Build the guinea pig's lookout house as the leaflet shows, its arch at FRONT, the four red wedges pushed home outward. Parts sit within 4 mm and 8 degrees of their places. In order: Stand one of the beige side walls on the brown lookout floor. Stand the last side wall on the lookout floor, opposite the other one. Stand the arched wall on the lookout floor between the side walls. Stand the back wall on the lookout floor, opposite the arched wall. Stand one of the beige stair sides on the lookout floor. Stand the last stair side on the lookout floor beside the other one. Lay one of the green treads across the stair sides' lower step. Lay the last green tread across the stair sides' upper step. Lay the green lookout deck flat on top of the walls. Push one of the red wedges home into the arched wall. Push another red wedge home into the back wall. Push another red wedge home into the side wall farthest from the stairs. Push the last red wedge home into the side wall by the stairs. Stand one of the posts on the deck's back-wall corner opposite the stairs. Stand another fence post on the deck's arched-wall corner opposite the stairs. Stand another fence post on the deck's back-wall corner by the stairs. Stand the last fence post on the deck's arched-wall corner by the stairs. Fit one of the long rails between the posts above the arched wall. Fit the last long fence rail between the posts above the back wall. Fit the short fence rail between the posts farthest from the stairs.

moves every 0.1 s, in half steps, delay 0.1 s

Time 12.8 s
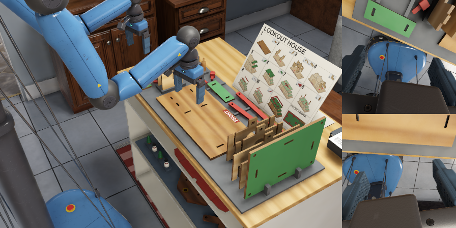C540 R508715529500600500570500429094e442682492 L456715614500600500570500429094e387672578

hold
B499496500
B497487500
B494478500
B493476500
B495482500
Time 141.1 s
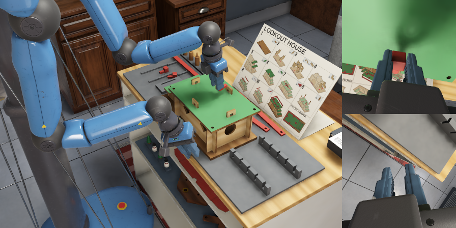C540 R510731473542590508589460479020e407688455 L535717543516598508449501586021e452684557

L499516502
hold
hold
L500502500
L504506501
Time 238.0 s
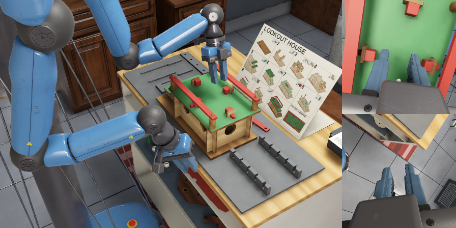C540 R507716444542590508589460479020e405676426 L535706537511595469416492447030e455679542

L594508536497494508500
L594510536497494508500
L588512531499494509500
R500500500 L574520529498492511500
L542544519497490515500
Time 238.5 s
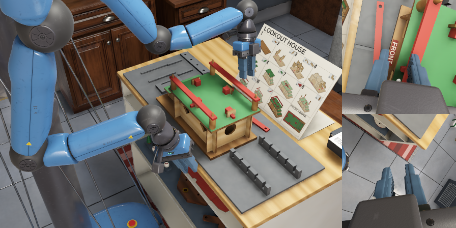C540 R507716444542590508589460479020e404676426 L563710548503594467421482442030e482668549

L512568508497490515500
L499586502499494509500
L497590501
L497572501
L498546499
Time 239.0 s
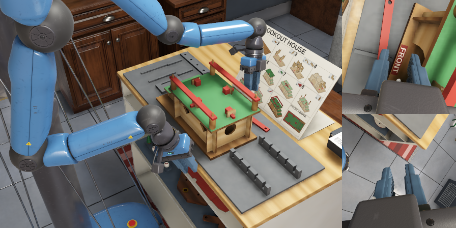C540 R507716444542590508589460479020e404676426 L566730550495593465426473438030e492661552

L500522500
hold
hold
hold
R500504500 L498504499
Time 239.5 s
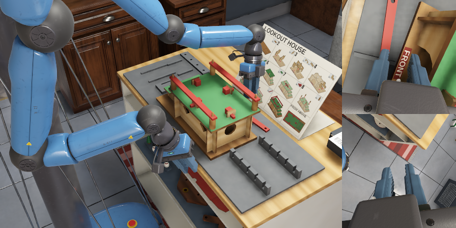C540 R507716444542590508589460479020e404676426 L566734550496594465426474438030e493661552

R500516500e500516500 L500518500e500516500
R500532500e500534500 L500532500e500534500
R500546500e500542500 L500544500e502540501
R500548500e497540501 L502548501e503538502
R500544500e498540499 L500544500e502538501
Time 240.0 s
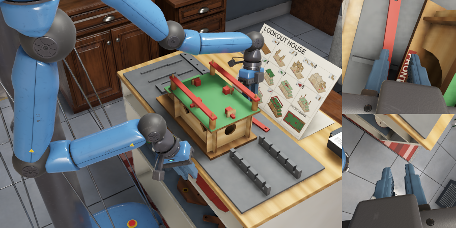C540 R507724444542590508589460479020e404682426 L566743550496594465426474438030e493666552

R500540500e500540500 L498540499e500540500
R500534500e500540500 L498534499e498542499
R498522499e502538501 L500522500e496540499
L500508500
R500500500
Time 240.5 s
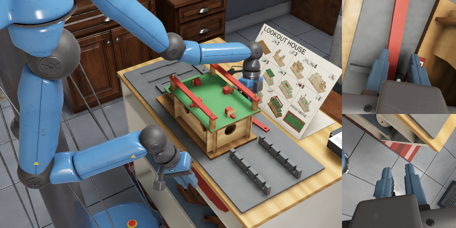C540 R507733444542590508589460479020e404693426 L566752550496594465426474438030e493678552

hold
hold
hold
L500508500
L500518500
L500526500
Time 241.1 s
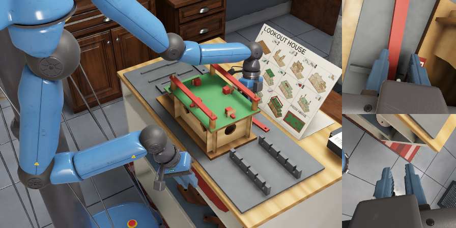C540 R507733444542590508589460479020e404693426 L566752550496594465426474438030e493678552

L500530500
L500526500
L500518500
hold
L500502500
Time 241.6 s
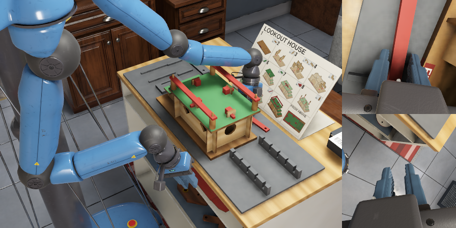C540 R507733444542590508589460479020e404693426 L566759550496594465426474438030e496675553

L500500500500500500470
hold
hold
hold
hold
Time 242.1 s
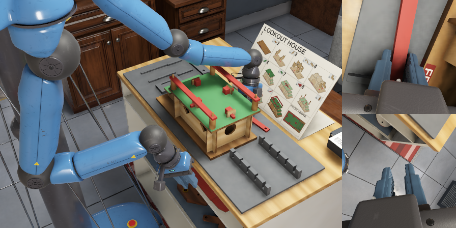C540 R507733444542590508589460479020e404693426 L566760550496594465426474438024e497675553

L497504501
hold
hold
L497488501
L498468499
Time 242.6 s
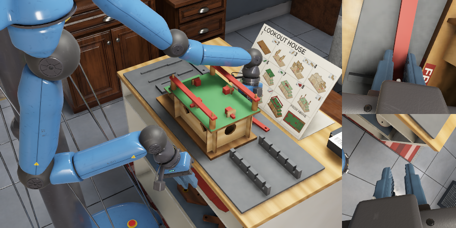C540 R507733444542590508589460479020e404693426 L567759550496594465426474438019e496675553

L501438498500498500500
L507412497498494499500
L519406494497482501500
L532410488497472501500
L543414486498466499500
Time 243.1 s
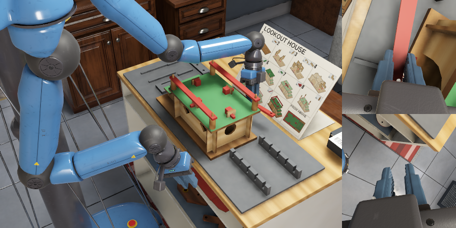C540 R507733444542590508589460479020e404693426 L570738549500594465432474431019e492679552

L545422487498464499500
L542426488498464499500
L538428487498464499500
L529432483499464497500
L521438480499464497500
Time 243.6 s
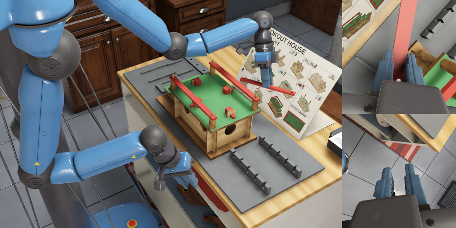C540 R507733444542590508589460479020e404693426 L580719546512593466457474414019e495676550

L508446474498464499500
L495454468497462498500
L481466465498462496500
L467474460499464497500
L451482454498466499500
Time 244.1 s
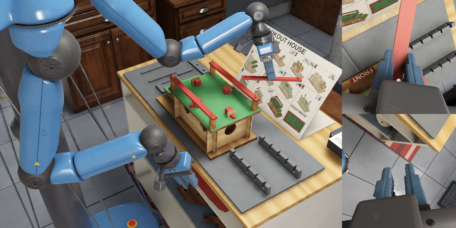C540 R507733444542590508589460479020e404693426 L580704537528592473493474404019e492680545

L440490449498466499500
L431498445498464499500
L423502442498464499500
L420502440498464499500
L422502441498464499500
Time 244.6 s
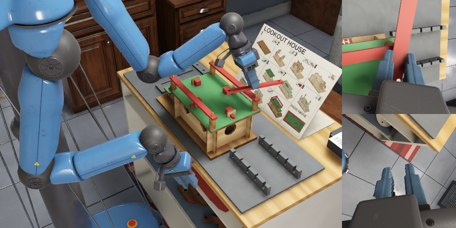C540 R507733444542590508589460479020e404693426 L561703522537591483526473407019e474690537

L427506447498466499500
L437510454498470499500
L463520472499484502500
L490526493499496502500
L502518501
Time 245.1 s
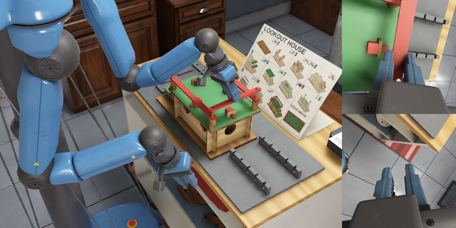C540 R507733444542590508589460479020e404693426 L546706510541591492548472417019e458696533

hold
hold
hold
hold
hold
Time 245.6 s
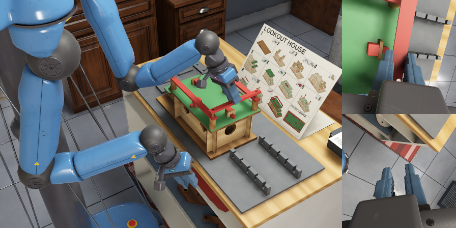C540 R507733444542590508589460479020e404693426 L546707511541591492548471417019e457696533

L500506500503500499500
L500510500504502501500
L500514500504502501500
L500516500
L498516499
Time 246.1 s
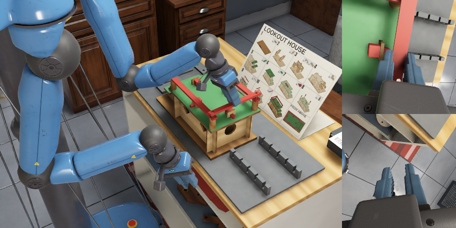C540 R507733444542590508589460479020e404693426 L546709511540591494547474416019e456696533

L498512499
L499510502
hold
hold
L501508498502500501500
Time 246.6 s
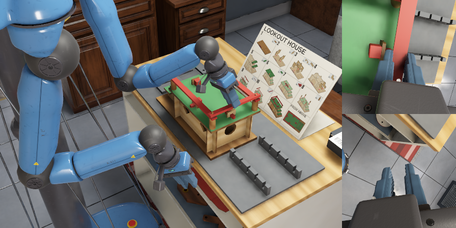C540 R507733444542590508589460479020e404693426 L546711511541591494547473416019e455696534

L501506498504498501500
hold
hold
L500494500502500501500
L500482500504500501500
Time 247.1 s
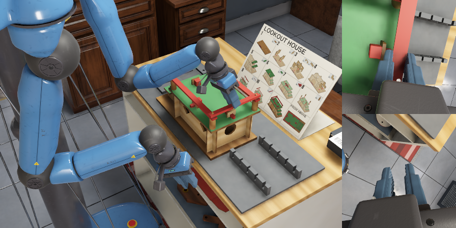C540 R507733444542590508589460479020e404693426 L546712511540592496548476416019e455696533

L501476498
L498480499502500501500
L500488500
hold
hold
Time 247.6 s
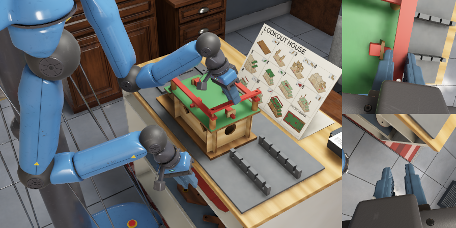C540 R507733444542590508589460479020e404693426 L546707511540592498548478415019e458696532

hold
L500506500503500502500
L499512502505500503500
L500514500503500502500
L498516499
L498516499
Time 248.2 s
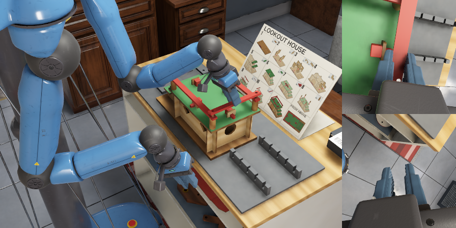C540 R507733444542590508589460479020e404693426 L546709511538593500548481415019e458696532

L500514500
L500508500
hold
hold
L500504500500500500511
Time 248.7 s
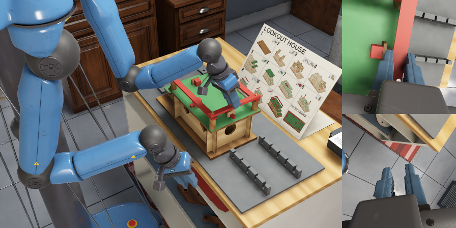C540 R507733444542590508589460479020e404693426 L546712511538593500548481415018e457696532

hold
hold
hold
hold
hold
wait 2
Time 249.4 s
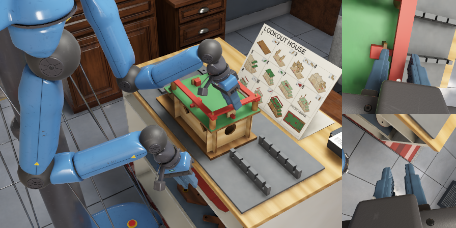C540 R507733444542590508589460479020e404693426 L546712511538593500548481415029e457696532

L499482502
L501462498501500498532
L513438492502500494500
L526418487503500485540
L542414478505500475540
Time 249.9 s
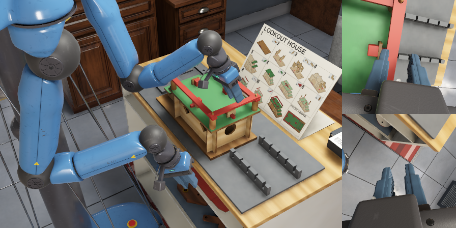C540 R507733444542590508589460479020e404693426 L548702510542591501548479415029e461695531

L555418470507500468540
L560420466507500466540
L556424468507500466534
L540442477505500475500
L526460484504500483500
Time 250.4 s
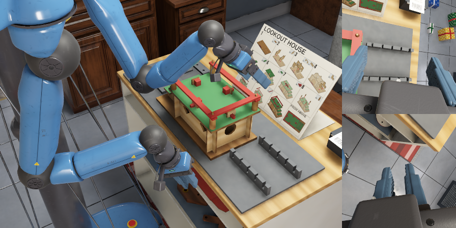C540 R507733444542590508589460479020e404693426 L562680501566575506540472413093e470691523

L515480493501500491500
hold
hold
hold
hold
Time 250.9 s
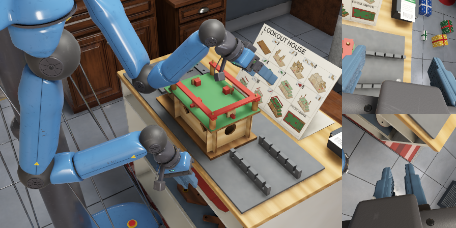C540 R507733444542590508589460479020e404693426 L565676500570571507539470413093e472690521

hold
hold
hold
hold
hold
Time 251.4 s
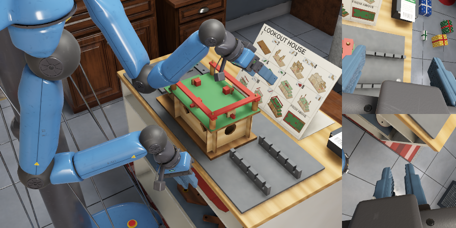C540 R507733444542590508589460479020e404693426 L565676500570571507539470413093e472690522

hold
hold
hold
hold
hold
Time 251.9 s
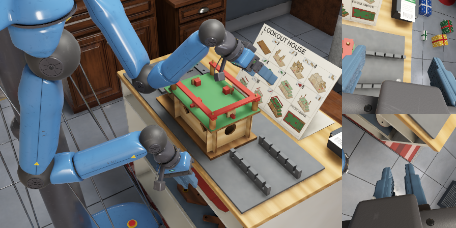C540 R507733444542590508589460479020e404693426 L565676500570571507539470413093e472690522

done
